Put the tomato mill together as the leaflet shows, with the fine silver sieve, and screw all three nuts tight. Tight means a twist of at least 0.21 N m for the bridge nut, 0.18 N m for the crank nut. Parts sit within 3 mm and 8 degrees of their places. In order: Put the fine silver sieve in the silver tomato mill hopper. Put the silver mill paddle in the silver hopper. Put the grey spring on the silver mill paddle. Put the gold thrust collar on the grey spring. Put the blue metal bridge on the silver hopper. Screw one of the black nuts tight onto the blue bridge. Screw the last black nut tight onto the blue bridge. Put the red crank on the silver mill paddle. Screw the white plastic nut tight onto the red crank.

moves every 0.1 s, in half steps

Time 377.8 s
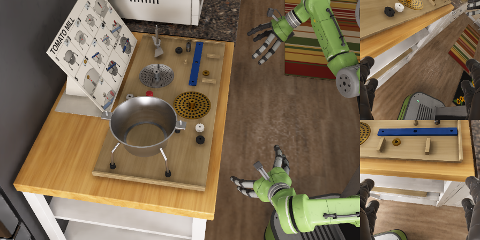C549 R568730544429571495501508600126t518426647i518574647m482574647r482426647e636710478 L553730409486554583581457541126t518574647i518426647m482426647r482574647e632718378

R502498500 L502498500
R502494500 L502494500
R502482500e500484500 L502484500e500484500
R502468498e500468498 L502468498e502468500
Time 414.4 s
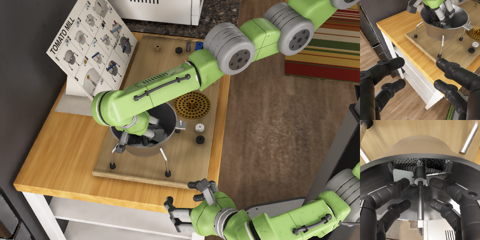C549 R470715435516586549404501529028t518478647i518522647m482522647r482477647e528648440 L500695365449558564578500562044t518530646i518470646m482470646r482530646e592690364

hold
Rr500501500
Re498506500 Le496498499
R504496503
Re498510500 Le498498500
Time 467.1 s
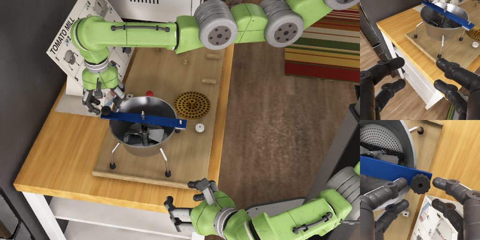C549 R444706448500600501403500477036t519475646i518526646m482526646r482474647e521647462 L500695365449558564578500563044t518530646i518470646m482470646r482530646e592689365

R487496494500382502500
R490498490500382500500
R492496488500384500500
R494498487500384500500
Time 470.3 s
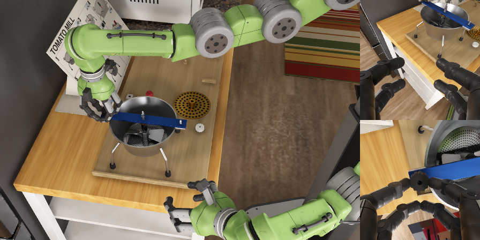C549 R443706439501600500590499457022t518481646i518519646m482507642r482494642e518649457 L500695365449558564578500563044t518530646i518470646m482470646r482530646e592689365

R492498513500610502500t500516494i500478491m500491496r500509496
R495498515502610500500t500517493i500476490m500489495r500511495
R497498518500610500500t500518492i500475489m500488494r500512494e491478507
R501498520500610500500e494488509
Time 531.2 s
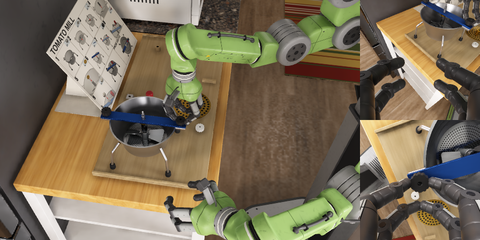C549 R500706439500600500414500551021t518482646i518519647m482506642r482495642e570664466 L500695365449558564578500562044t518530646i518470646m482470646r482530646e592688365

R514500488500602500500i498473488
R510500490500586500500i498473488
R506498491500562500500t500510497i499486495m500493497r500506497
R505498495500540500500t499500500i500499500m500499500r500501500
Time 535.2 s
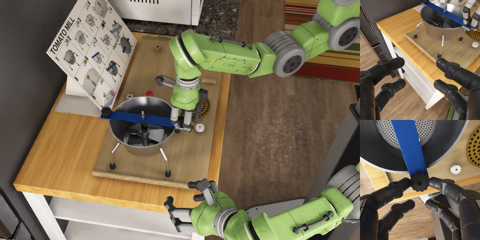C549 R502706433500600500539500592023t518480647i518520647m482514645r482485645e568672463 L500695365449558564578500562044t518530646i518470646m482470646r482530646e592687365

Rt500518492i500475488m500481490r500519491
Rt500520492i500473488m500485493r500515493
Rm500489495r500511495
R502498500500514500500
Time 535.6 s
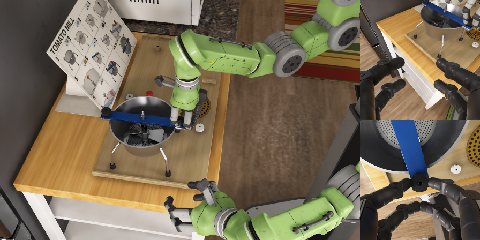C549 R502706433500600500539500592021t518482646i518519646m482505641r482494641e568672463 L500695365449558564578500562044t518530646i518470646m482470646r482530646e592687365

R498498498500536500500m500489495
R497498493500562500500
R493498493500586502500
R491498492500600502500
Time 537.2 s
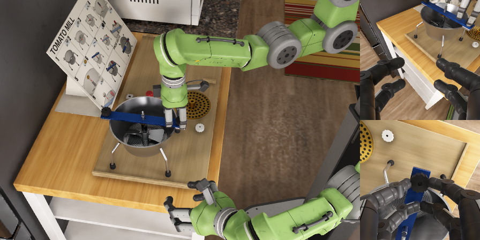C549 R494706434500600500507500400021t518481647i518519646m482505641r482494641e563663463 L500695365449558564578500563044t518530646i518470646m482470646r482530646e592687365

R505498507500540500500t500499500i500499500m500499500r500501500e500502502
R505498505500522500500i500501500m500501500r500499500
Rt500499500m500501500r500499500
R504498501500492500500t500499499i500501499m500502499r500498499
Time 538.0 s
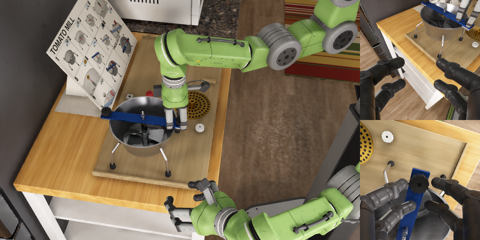C549 R494706434500600500521500402035t518474646i518525646m482516644r482483644e563665462 L500695365449558564578500562044t518530646i518470646m482470646r482530646e592687365

R508498487500400500500m500509502
R512498488500400500500m500505501r500495501e501508496
R514498490500398500500e505502497
R513498494500408500500e504500499
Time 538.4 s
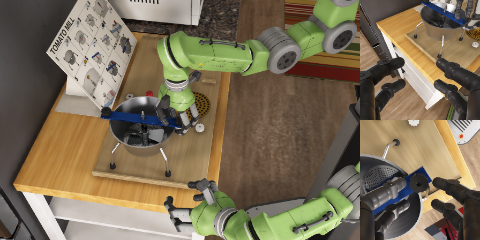C549 R496706431500600500582500443037t519473647i518526646m482525646r482475646e563667462 L500695365449558564578500562044t518530646i518470646m482470646r482530646e592687365

R513500496500426500500e504500499
R511500498500448500500t500505500i500495500m500495500r500505500
R506500499500468500500t500511500i500489500m500490500r500511500
R504498501500484500500t500512500i500488500m500489500
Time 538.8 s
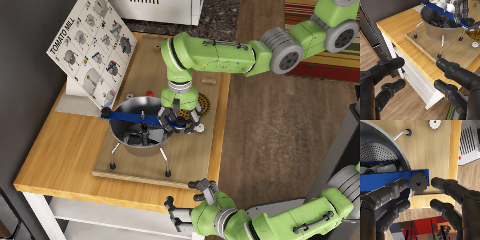C549 R497706430500600500598500481028t519478647i518522647m482521646r482479646e564667461 L500695365449558564578500562044t518530646i518470646m482470646r482530646e592687365

Rt500501499i500499499m500499499r500500499
Rt500506496i500491495m500493496r500506496
Rt500513493i500480490m500485492r500515492
Rt500517493i500477490m500481491r500519491
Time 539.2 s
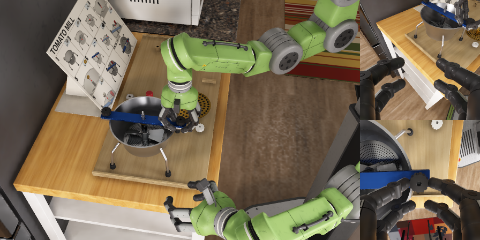C549 R498706430500600500599500483023t519480646i518519645m482510642r482489642e564667462 L500695365449558564578500562044t518530646i518470646m482470646r482530646e592687365

Ri500479491m500487495r500513495
Rt500519493i500476490m500490496r500510497
hold
Rr500510496
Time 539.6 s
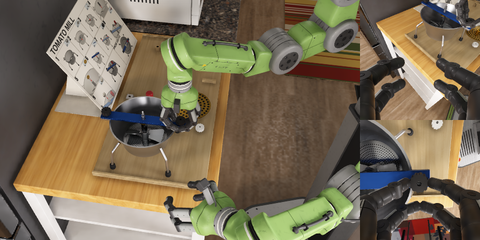C549 R497706430500600500599500483022t519480646i518518645m482505641r482494641e564668462 L500695365449558564578500562044t518530646i518470646m482470646r482530646e592687365

R504496501
hold
hold
R500496502500524500500t500527487i500465481m500479488r500521488
R495496503498550500500t500532483i500459475m500473482r500527482
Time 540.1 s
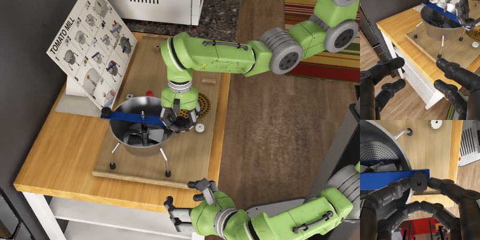C549 R497706430500600500597500477021t519480646i518518645m482505641r482495641e564667462 L500695365449558564578500562044t518530646i518470646m482470646r482530646e592687365

R493496505498578500500t500534482i500457474m500471481r500528481
R492496509500598500500i500457473r500528481
R492496511500610500500e494486501
R496496513500612500500e493496503
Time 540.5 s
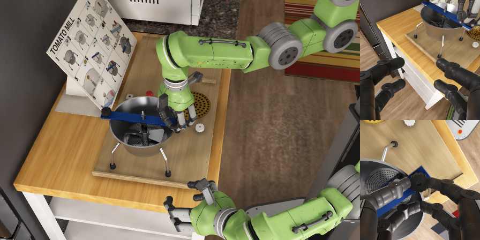C549 R495706432500600499562500422020t519481646i518517645m482504641r482495641e564664462 L500695365449558564578500563044t518530646i518470646m482470646r482530646e592687365

R497496516500612500500e493500503
R501496516500612500500e497500504
R505496515500610500500e499500504
R507496516500608500500e501502504
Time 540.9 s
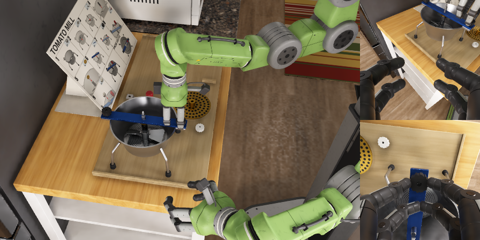C549 R494706435499600500486500401020t519481646i518517645m482504641r482495641e564664463 L500695365449558564578500563044t518530646i518470646m482470646r482530646e592688365

R508496514500594500500e503500505
R508496510500574500500e502500502
R507496505500552500500e502500502
R506496503500536500500e498496502
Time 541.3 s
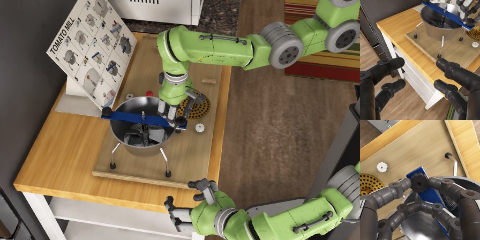C549 R495706437499600500436499423020t519481646i518518646m482504641r482495641e565665464 L500695365449558564578500562044t518530646i518470646m482470646r482530646e592688365

R504496503500520500500
hold
R499498504
hold
R499496504500502500500
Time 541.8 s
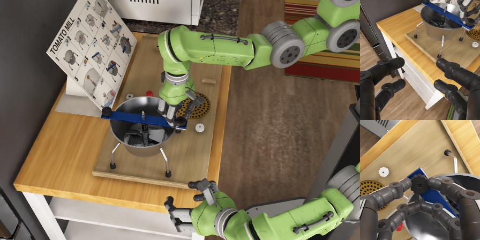C549 R495706437499600500430500429020t518482646i518518646m482504641r482495641e565664464 L500695365449558564578500562044t518530646i518470646m482470646r482530646e592687365

R501496504500518500500
R503498507498534500500
R503498507498542500500
R505496507500544500500
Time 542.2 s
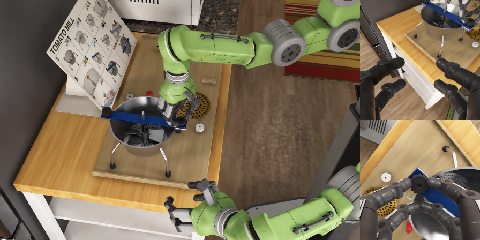C549 R496706438500600500417500444020t518482646i518518646m482504641r482495641e566663465 L500695365449558564578500562044t518530646i518470646m482470646r482530646e592687365

R505496505500544500500
R506498503500544500500
R506498503498544500500
R506496503498542500500
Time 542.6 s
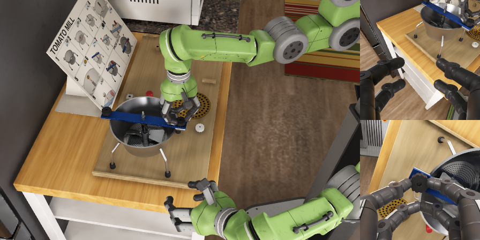C549 R497706438500600500404500472020t518482646i518518646m482504641r482495641e567661465 L500695365449558564578500562044t518530646i518470646m482470646r482530646e592687365

R504498503500528500500
hold
hold
R504498503500514502500
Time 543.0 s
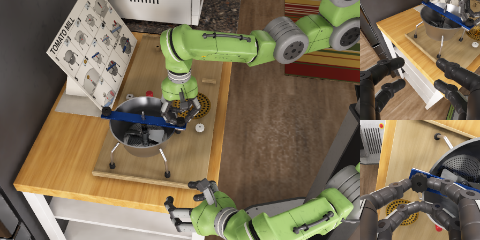C549 R497706438500600500401500483020t518482646i518518646m482504641r482495641e567662465 L500695365449558564578500562044t518530646i518470646m482470646r482530646e592687365

R506498503500528502500
R506498503498536500500
R506498503498534500500
R504498503500522500500
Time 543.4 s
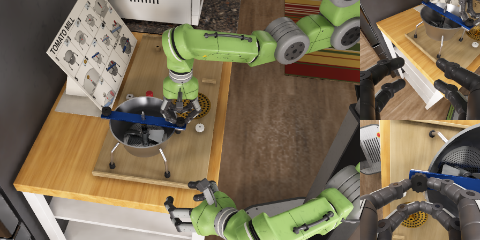C549 R498706438499600500400499504020t517482646i518518646m482504641r482495641e568662466 L500695365449558564578500562044t518530646i518470646m482470646r482530646e592687365

hold
Ri499457473
Ri499457473
Rt501525488i499466482m500478487r500522487
R502496502t501509497i499487496m500492496r500508496
Rt500499500i500500501m500501500r500499500
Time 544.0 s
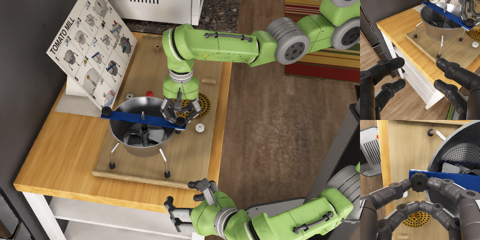C549 R498706438499600500400499507022t517480646i518518646m482505642r482494642e568662466 L500695365449558564578500562044t518530646i518470646m482470646r482530646e592687365

Rt500499500i500501500
Rt500499500i500501500m500501500r500499500
Rt500499499i500502499m500501500r500499500
Rt501495499i500505499m500508501r500492501
Rt501493500i500507500m500514503r500487503
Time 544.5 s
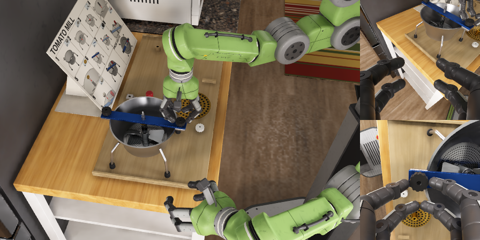C549 R498706439499600500400499508029t517477646i518521646m482509642r482490642e568662466 L500695365449558564578500562044t518530646i518470646m482470646r482530646e592687365

Rt501496501i500505501m500515504r500486504
Rt501500500m500512503r500489503
Rr500493502
Rt500501500m500504501
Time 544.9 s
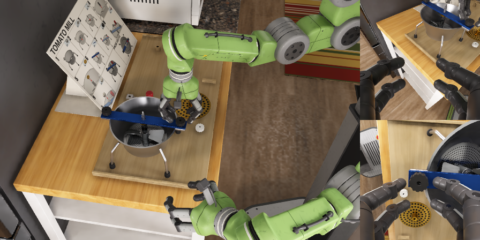C549 R498706438499600500400499508037t518473646i518526647m482524646r482476646e568662466 L500695365449558564578500562044t518530646i518470646m482470646r482530646e592687365

hold
Rr500499500
R502494502r500499500
R501476504
R498458514
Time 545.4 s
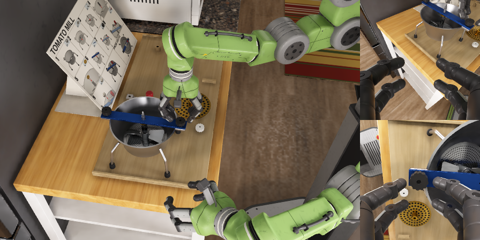C549 R498704439499600500400499508037t518474647i518527647m482526647r482474646e568662466 L500695365449558564578500562044t518530646i518470646m482470646r482530646e592687365

R482466548
R465482583
R455500608500502500500
R449512617500502500500
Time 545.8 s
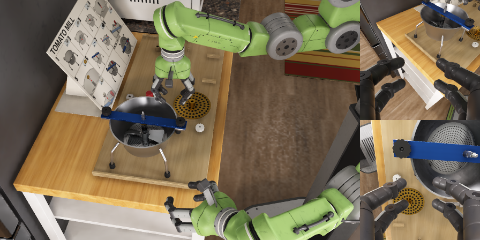C549 R491700453499600500400500509037t518474647i518526647m482526647r482474646e563661469 L500695365449557564578500562044t518530646i518470646m482470646r482530646e592687365

R449532617500504500500
R450548613502506500500m500501500
R451564605502508502500
R453572597502510502500
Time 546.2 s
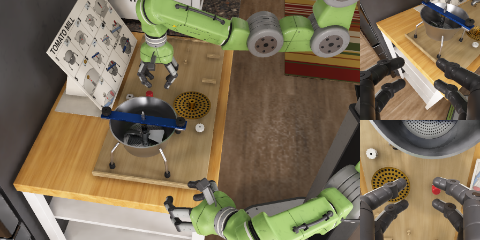C549 R480709477501600499401501513037t518474647i518526647m482527647r482474646e555666477 L500695365449558564578500563044t518530646i518470646m482470646r482530646e592687365

R460578588502508502500
R468576578502506502500
R480564557
R492544537
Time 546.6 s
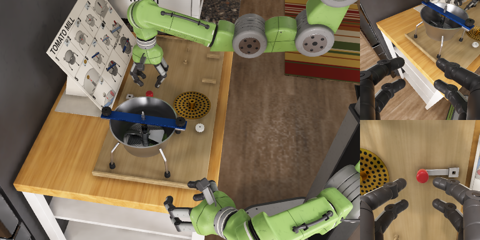C549 R472725494501600499402502517037t518474647i518526647m482527647r482474646e548672483 L500695365449558564578500563044t518530646i518470646m482470646r482530646e592687365

R499522516
R502506502
Re502514498
hold
